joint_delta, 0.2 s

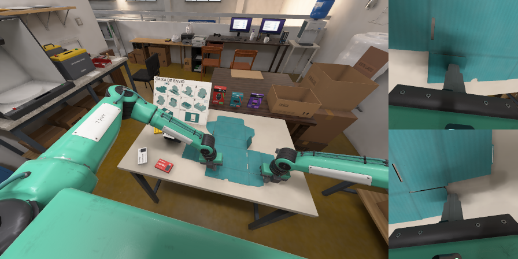R joints 87 51 -123 111 74 -58 65, 481 -277 13, -1 0 -100, 0 -100 0, 0. L joints 85 20 -119 104 77 -45 89, 479 -9 21, 0 -27 -96, 1 -96 27, 0. Torso joints 748. Base. Camera 133 18 679, 67 16 -73, 24 -97 0

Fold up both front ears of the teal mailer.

R501496503502503497503501 L494498498493499503496500 B500500500
